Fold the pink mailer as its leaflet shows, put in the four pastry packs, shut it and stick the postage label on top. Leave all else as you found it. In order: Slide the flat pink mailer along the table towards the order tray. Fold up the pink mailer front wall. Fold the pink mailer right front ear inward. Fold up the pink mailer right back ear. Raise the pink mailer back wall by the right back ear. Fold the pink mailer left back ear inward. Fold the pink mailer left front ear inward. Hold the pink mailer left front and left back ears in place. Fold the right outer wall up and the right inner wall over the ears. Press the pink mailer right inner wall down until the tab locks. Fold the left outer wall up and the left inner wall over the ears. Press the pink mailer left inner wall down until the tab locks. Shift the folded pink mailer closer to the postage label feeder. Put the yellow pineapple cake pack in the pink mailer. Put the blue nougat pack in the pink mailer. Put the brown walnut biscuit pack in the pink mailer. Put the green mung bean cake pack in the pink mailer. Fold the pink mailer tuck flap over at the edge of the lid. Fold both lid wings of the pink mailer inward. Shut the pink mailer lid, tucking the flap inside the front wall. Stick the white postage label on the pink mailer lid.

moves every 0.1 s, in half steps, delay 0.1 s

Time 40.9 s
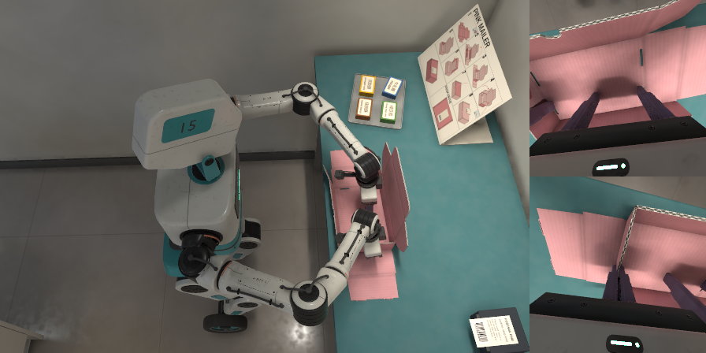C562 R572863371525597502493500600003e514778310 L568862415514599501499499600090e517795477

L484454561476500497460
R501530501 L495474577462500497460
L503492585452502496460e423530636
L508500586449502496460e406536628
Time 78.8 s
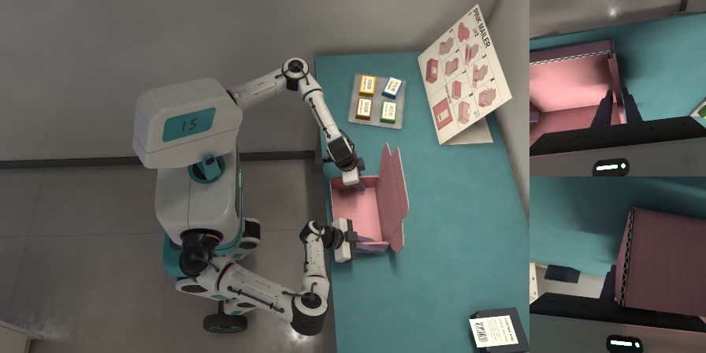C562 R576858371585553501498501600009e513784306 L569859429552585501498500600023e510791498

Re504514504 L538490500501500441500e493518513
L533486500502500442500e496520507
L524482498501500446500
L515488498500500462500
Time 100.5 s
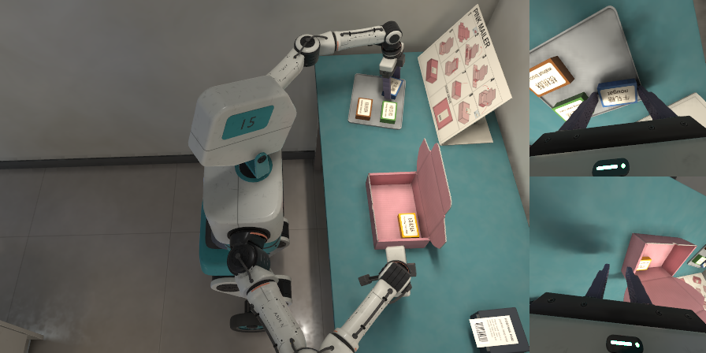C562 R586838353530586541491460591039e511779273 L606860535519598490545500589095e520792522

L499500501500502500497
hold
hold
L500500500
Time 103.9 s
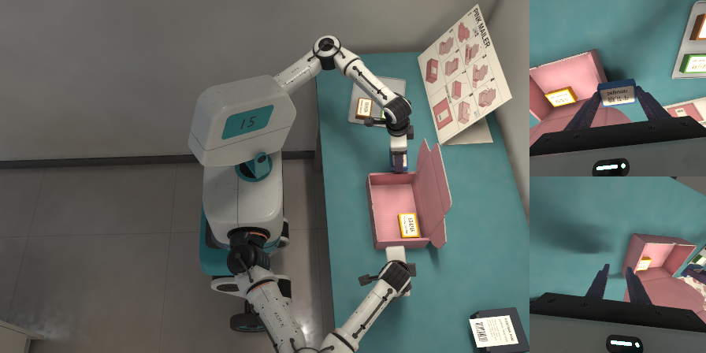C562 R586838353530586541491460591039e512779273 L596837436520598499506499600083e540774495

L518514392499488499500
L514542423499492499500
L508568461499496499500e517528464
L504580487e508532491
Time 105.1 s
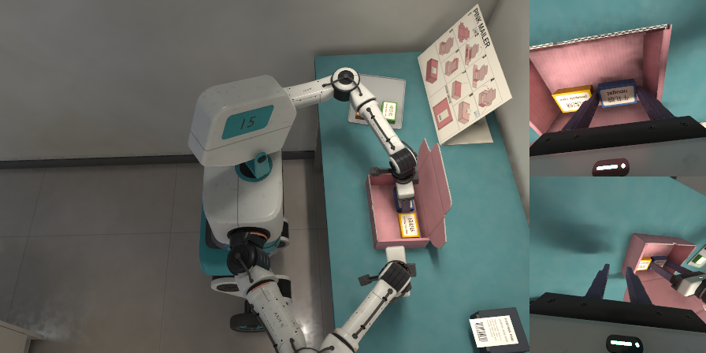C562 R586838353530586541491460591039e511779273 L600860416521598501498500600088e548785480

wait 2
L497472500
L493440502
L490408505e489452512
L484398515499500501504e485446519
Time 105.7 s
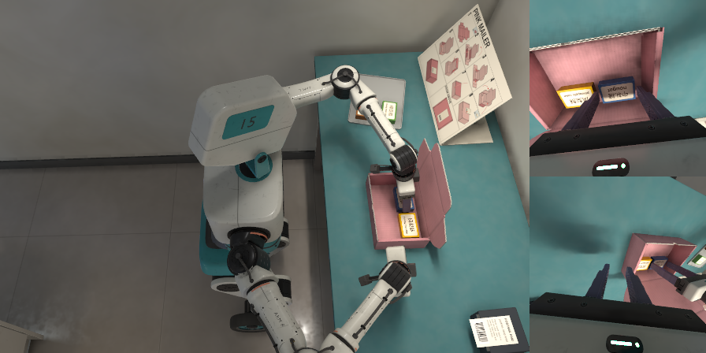C562 R586838353530586541491460591039e511779273 L599852416521598501498500600088e547779481

L468422549499504501500e475460553
L452462584501506501505e462480588
L446486605501508501500
L445494610500508500500
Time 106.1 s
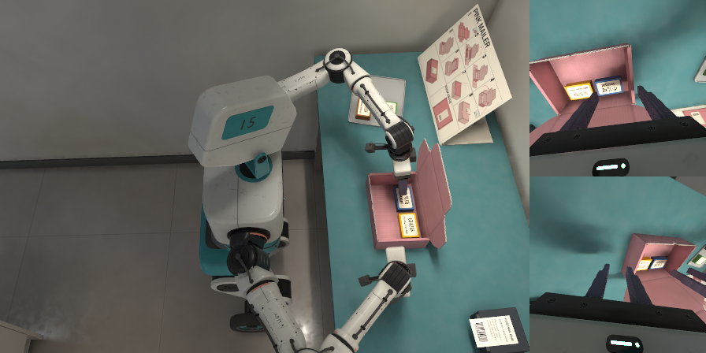C562 R586838353530586541491460591039e511779273 L590837431521598500502500600093e539774497

L446498611500508500500
L449502614501508501500
L458506616502508504500e419518588
L466508619500508503500e412516577
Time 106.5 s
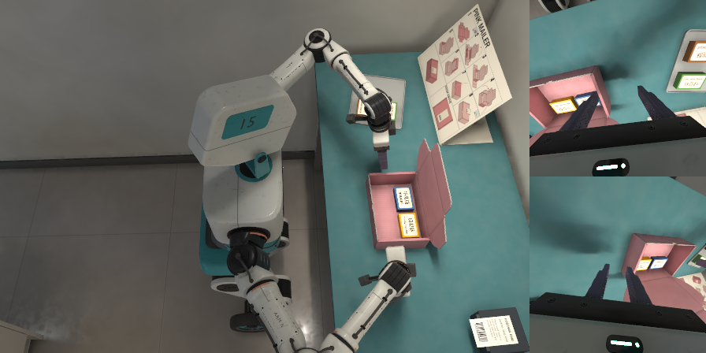C562 R586838353530586541491460591039e511779273 L580837453522598498507500600093e522777519

L478512618501508501500
L486514621501508501500
L493516622501508501500
L498518620501506501500
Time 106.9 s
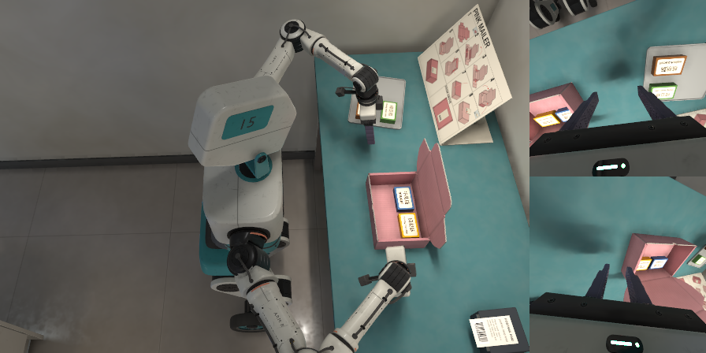C562 R586838353530586541491460591039e511779273 L575839478521598496514501599093e504783532

L498518620501506501500
L498518618503508500500
L498514599501508499500
L500510574
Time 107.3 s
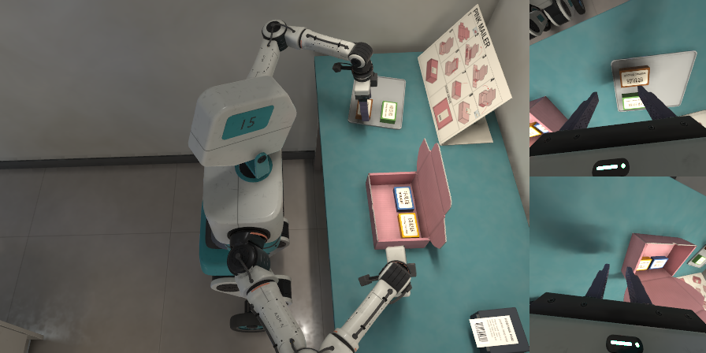C562 R586838353530586541491460591039e511779273 L574843504520598496519501598093e491788536

L502504540503502500500
hold
L500500500
hold
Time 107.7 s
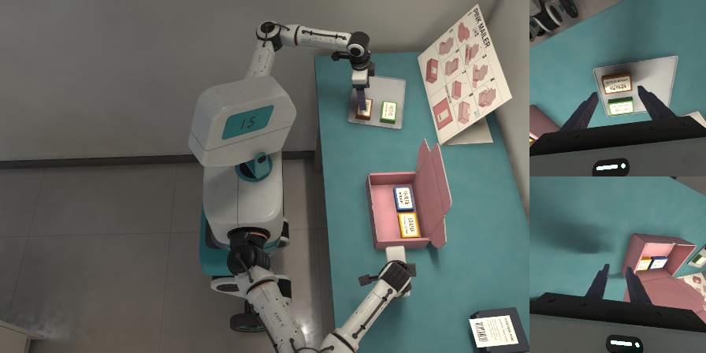C562 R586838353530586541491460591039e511779273 L575844511520598496521500598093e490788537

L500504500
L501522499
L504542498
L504554498
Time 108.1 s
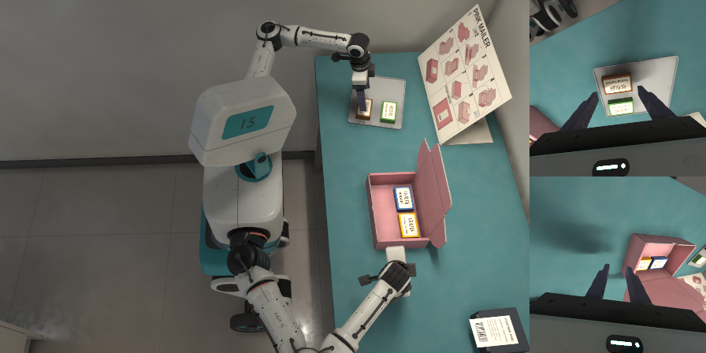C562 R586838353530586541491460591039e511779273 L575847511520598496521500598093e490789537

L504556498e499502499
L504548498
L506536500
L503522500
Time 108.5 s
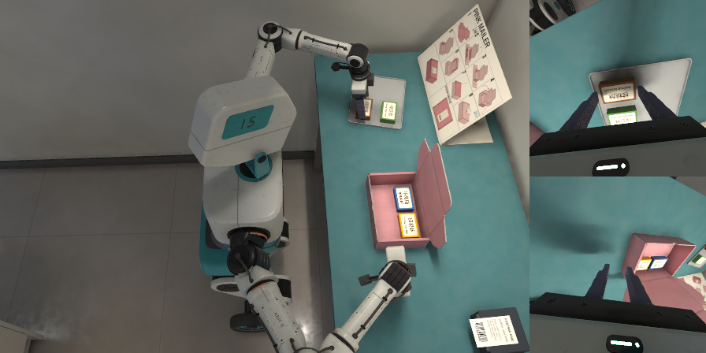C562 R586838353530586541491460591039e511779273 L576858511520598496521500598093e491790536

L500508500
hold
L500500500500500500497
L500500500
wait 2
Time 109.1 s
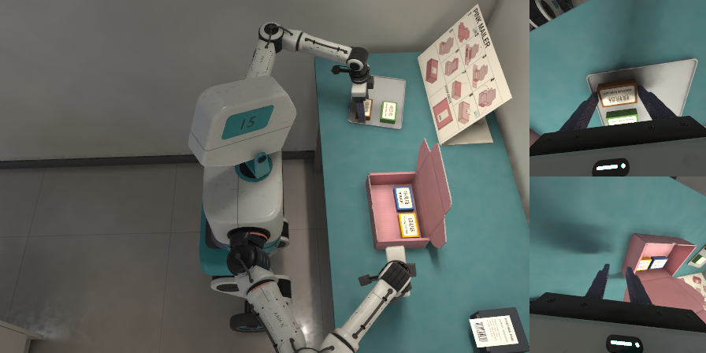C562 R586838353530586541491460591039e511779273 L576860511520598496521500598093e491790536

hold
L500500500500500500497
hold
L500500500500500500497
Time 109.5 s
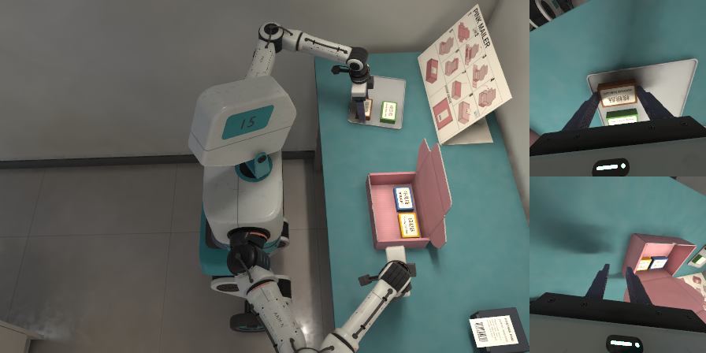C562 R586838353530586541491460591039e511779273 L576860511520598496521500598087e491790536

hold
L500500500500500500497
hold
hold
L500500500500500500497
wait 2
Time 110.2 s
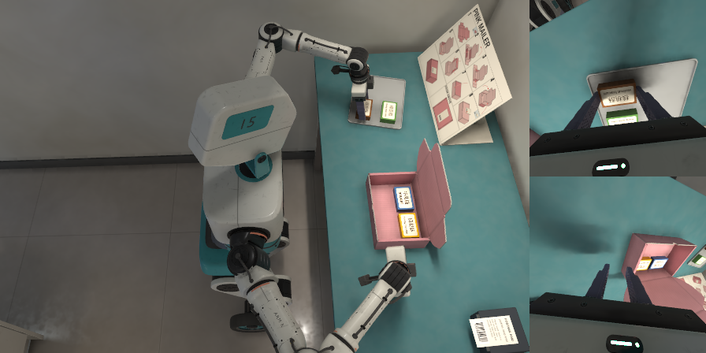C562 R586838353530586541491460591039e511779273 L576860511520598496521499598082e491790536

L497472500
L496442499
L493412490
L492402473
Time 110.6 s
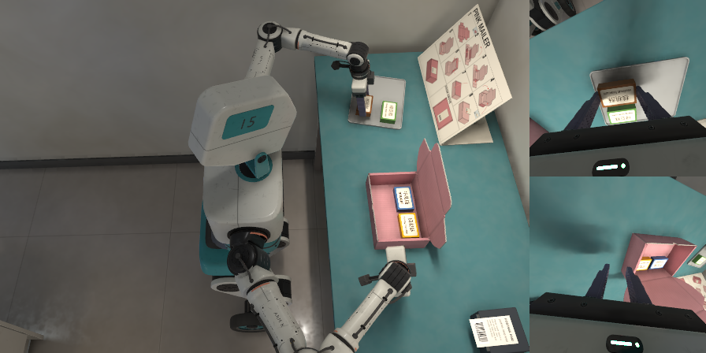C562 R586838353530586541491460591039e511779273 L575849510521598496521500598082e490789537

L493424437499496501500
L496456404499494501500e543476486
L501480387500494500500e553474481
L502492382500494500500e561476475
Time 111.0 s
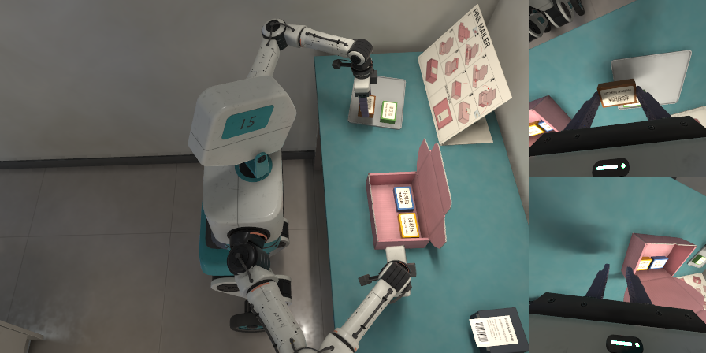C562 R586838353530586541491460591039e512778273 L574837492521598497517500599082e498784534

L501498381500494500500e567476469
L501498381499492501500
L504498381497492500500
L505498379497494500500
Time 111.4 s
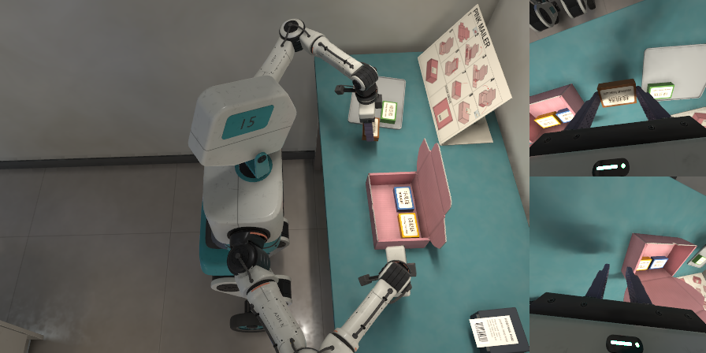C562 R586838353530586541491460591039e512778273 L575837466520598498512500599082e514779525

L507498381499494499500e578476433
L508500382500494500500e576474423
L511502382500494500500e572478417
L512502381497494500500e567482407
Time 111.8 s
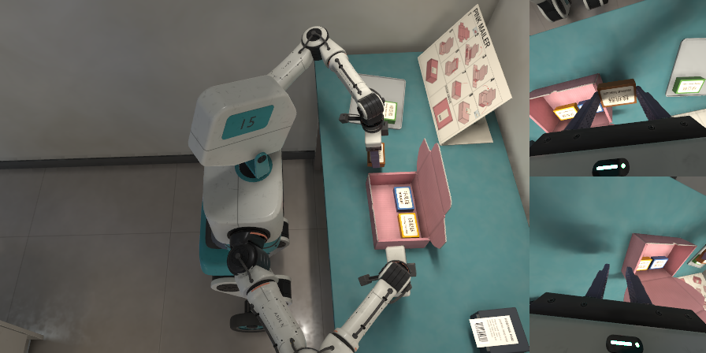C562 R586838353530586541491460591039e512779273 L577837440521598500507499600082e532774508

L511502382497494500500e559486404
L511502382499494499500e553490399
L512502381499494499500e544492394
L514502382499494499500
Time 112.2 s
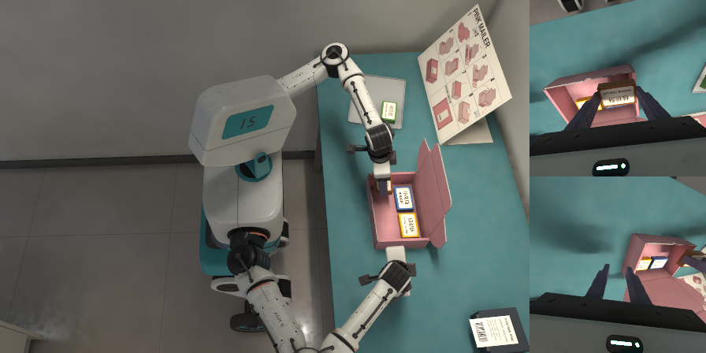C562 R586838353530586541491460591039e512778273 L580838411520598500501500600082e544771486

L512506383499494499500
L511512391499496499500
L508540423499498499500
L506566462e510532463
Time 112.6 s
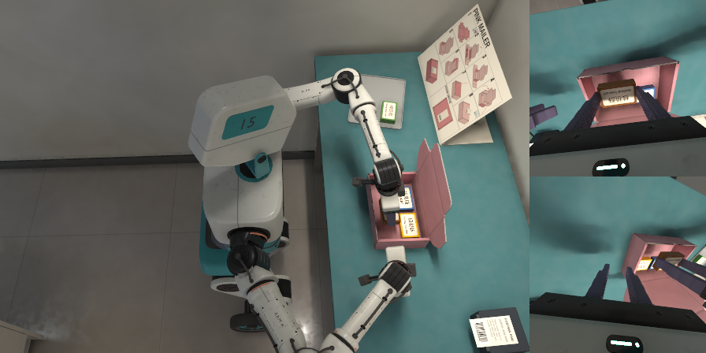C562 R586838353530586541491460591039e512779273 L582842392520598501498499600082e548774464

L502578489499500499500e508532486
L501574499
L500560500
L501544501499500499506
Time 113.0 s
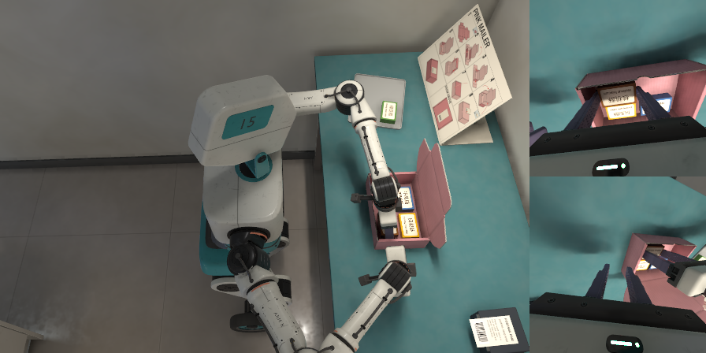C562 R586838353530586541491460591039e511779273 L583857390521598501498500600082e550781462

L500522500
L500506500500500500500
hold
hold
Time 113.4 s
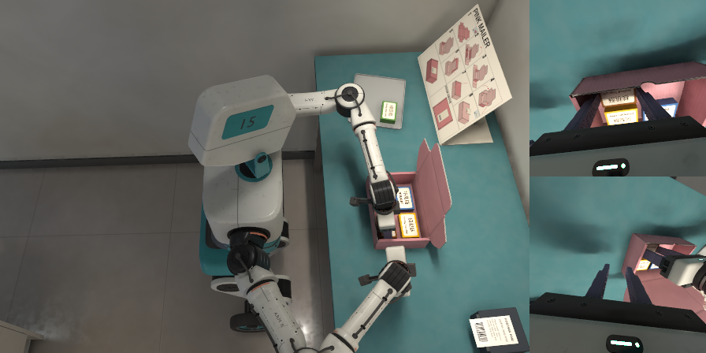C562 R586838353530586541491460591039e511779273 L583860390521598501498500600088e550782462

hold
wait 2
L499474501
L496446502
L493414502e492452506
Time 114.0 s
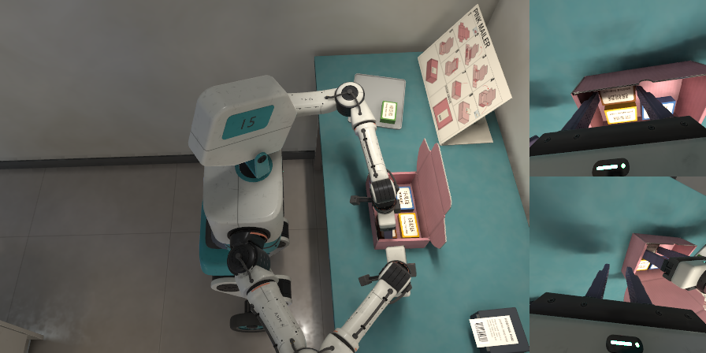C562 R586838353530586541491460591039e511779273 L582855391521598500498500600088e550780463

L490402510500500500503e488444513
L492420547500502500500
L495454585501506501500
L499480608500506500500
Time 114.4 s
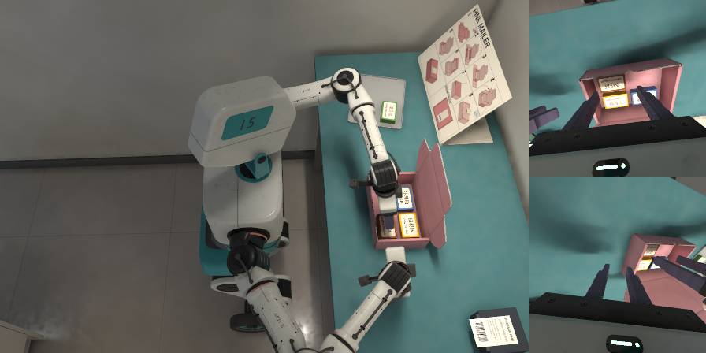C562 R586838353530586541491460591039e511779273 L581838400521598500500500600091e547771473

L499494613500506500500
L497498615501506501500e466504605
L499500616501506501503e457502599
L499498616501506501500
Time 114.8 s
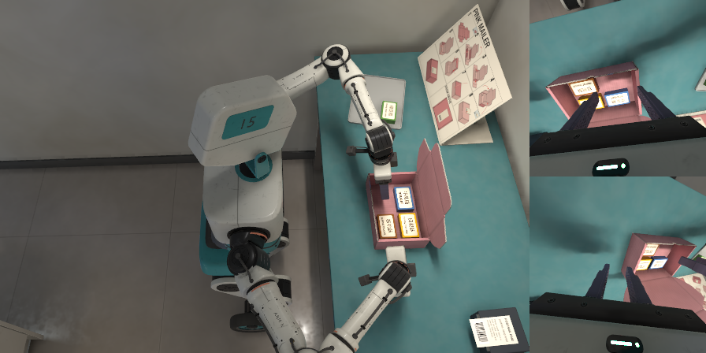C562 R586838353530586541491460591039e511779273 L580837425522598499505500600094e539772496

L499498616501506501500
L502500616501506501500
L506502614501506501500
L513504613501506501500e439518566
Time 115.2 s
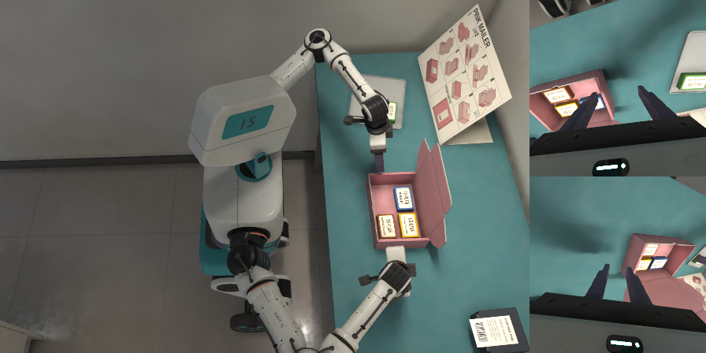C562 R586838353530586541491460591039e511779273 L580837450521598497510501600094e526777515

L519506612501506501500e441514555
L527510612500506500500e449518543
L533514609501506499500e457520534
L537516608503506500500e466516525
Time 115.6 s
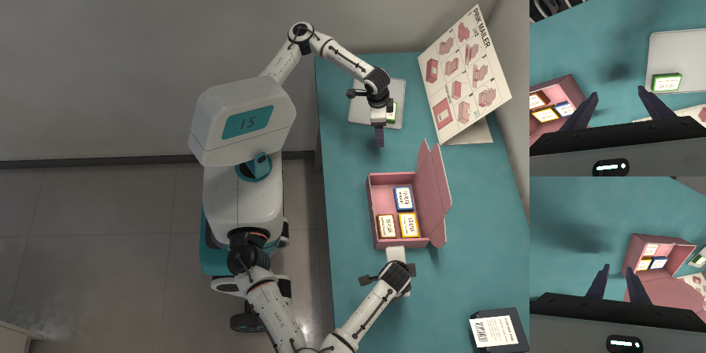C562 R586838353530586541491460591039e511778273 L586840478521598496515501599094e514781526

L540516607503506500500
L541516606501506499500
L538516603501506499500
L532512587
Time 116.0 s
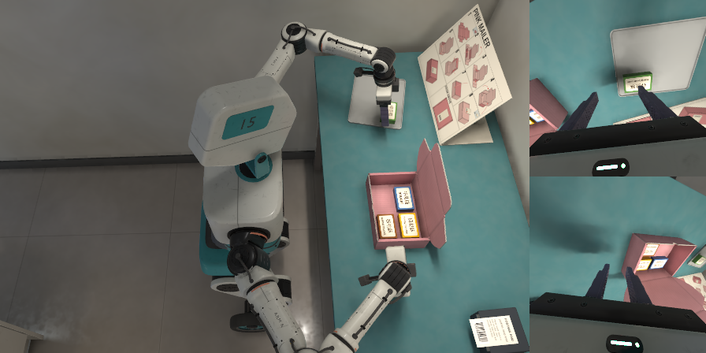C562 R586838353530586541491460591039e511779273 L593843498520598495519501598094e510784528

L524510563501502499500
L514504532501502499500
hold
L501500499
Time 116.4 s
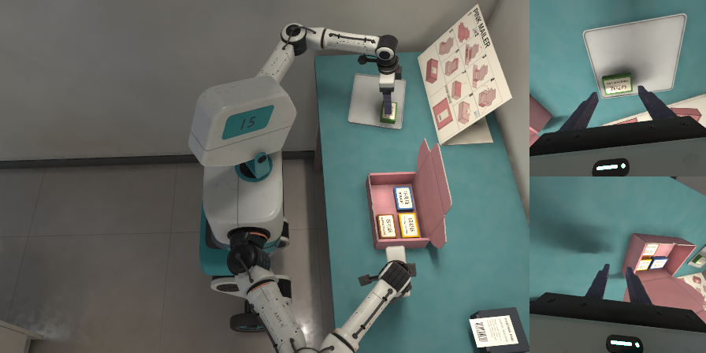C562 R586838353530586541491460591039e511779273 L597844507520598495521500598094e510785529

hold
L500500500
hold
L500512500
L504532498
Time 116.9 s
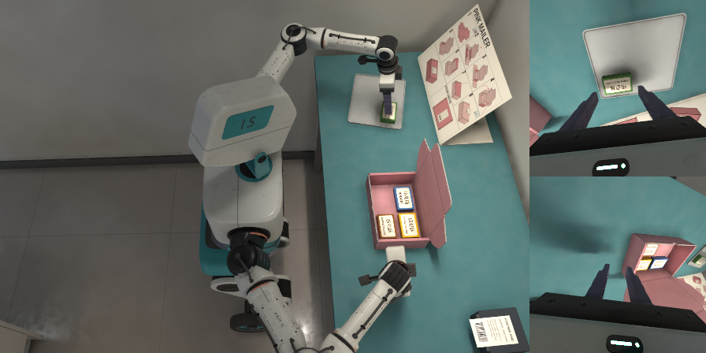C562 R586838353530586541491460591039e511779273 L597844506521598496521500598094e510785529

L506550500e504508498
L507556498
L504552498
L504544498
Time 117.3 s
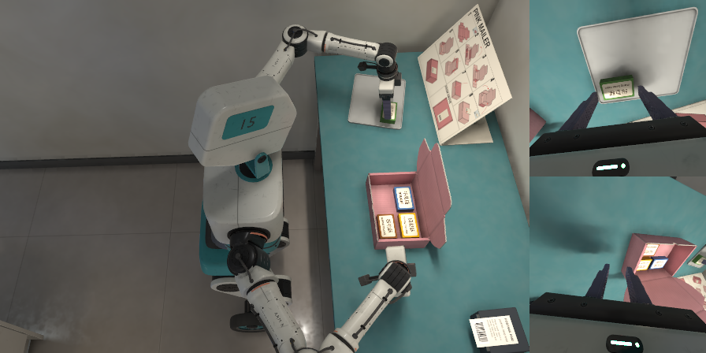C562 R586838353530586541491460591039e511779273 L598855506520598496521500598094e511788528

L503530500
hold
L500502500
L500500500
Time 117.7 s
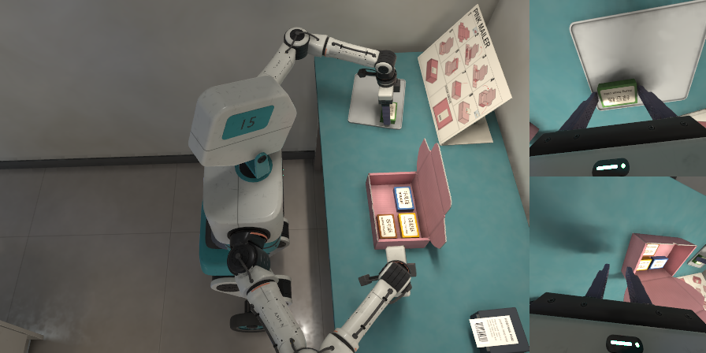C562 R586838353530586541491460591039e511779273 L598860506521598496521500598094e512789528

L500500500500500500497
hold
hold
L500500500500500500497
hold
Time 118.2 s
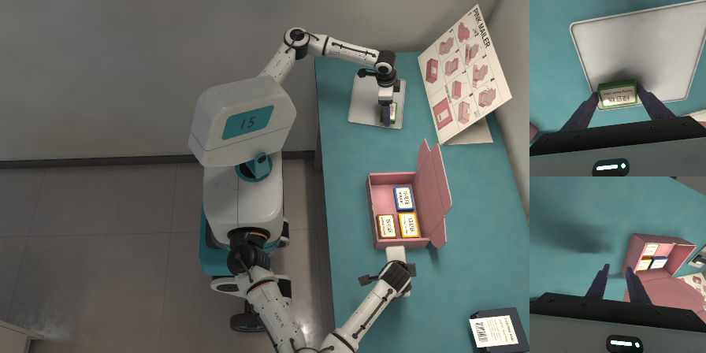C562 R586838353530586541491460591039e511779273 L598860506521598496521500598089e512789528

L500500500500500500497
hold
L500500500500500500497
hold
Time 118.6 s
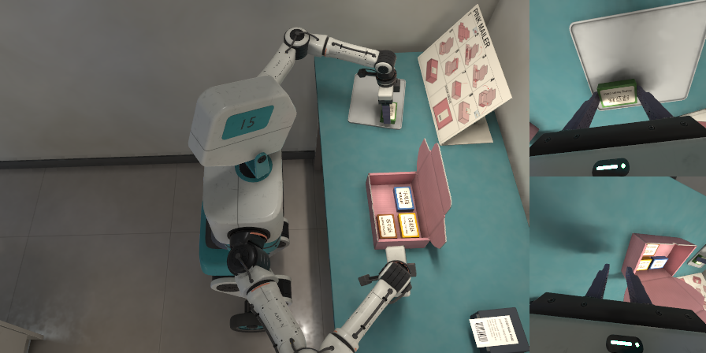C562 R586838353530586541491460591039e511779273 L598860506521598496521500598085e512789528

L500500500500500500497
hold
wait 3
L499474501
L494444500
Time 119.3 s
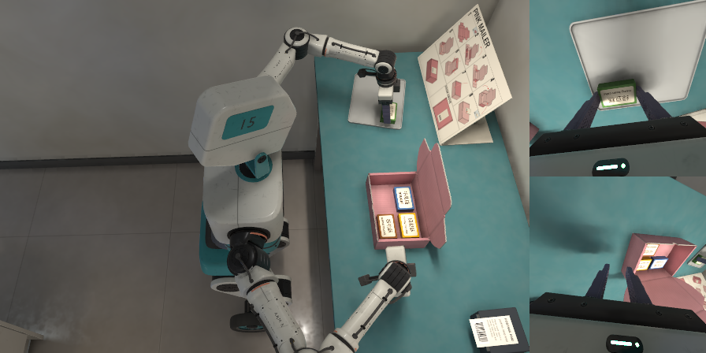C562 R586838353530586541491460591039e511779273 L598860506520598496521500598083e512789528

L490414490
L484402477e499466499
L475422444500496500500e500468497
L468454411500492500500e505480494
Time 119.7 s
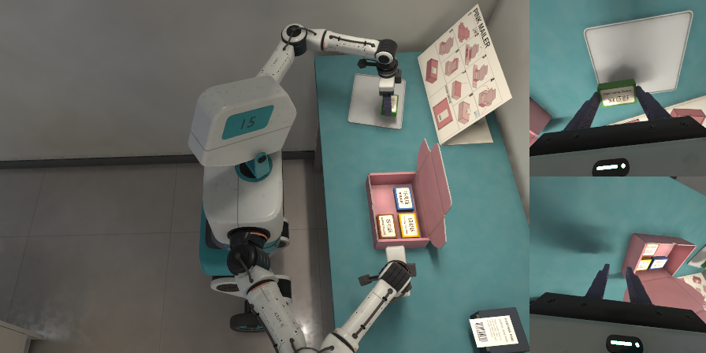C562 R586838353530586541491460591039e512778273 L595841503521598496520500598083e510783528

L465480394499492501500e517486488
L464490388499492501500e523486484
L464496388499492501500e532486478
L466498387500492500500e537484472
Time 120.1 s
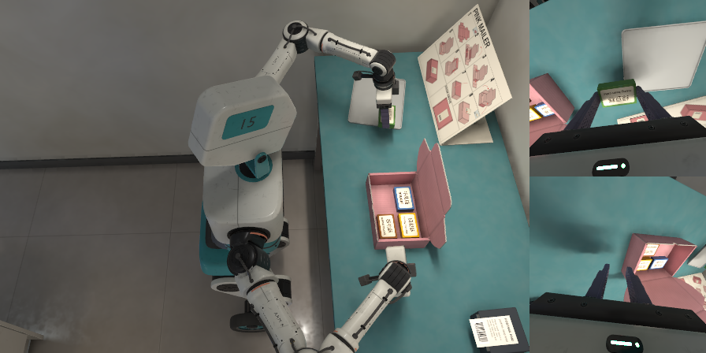C562 R586838353530586541491460591039e512778273 L588837479521598497514500599083e515780525

L470498385500492500500
L476500385499492501500
L484500385499492501500
L491502383499492501500e562480430
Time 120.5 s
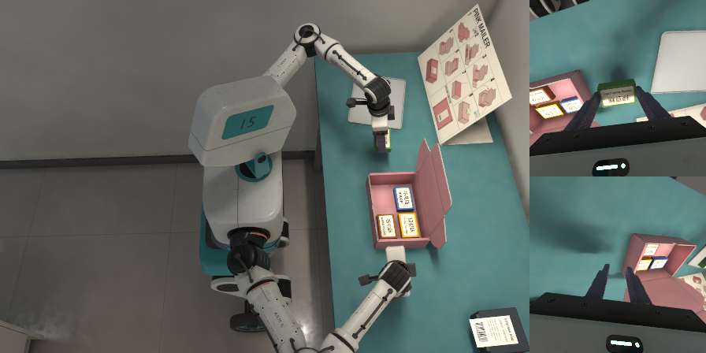C562 R586838353530586541491460591039e512779273 L582837455521598499507499600083e527776515

L497504383497492500500e561480420
L500504383497492500500e557484411
L501508384500492500500e553490407
L501516392500492500500e545498411
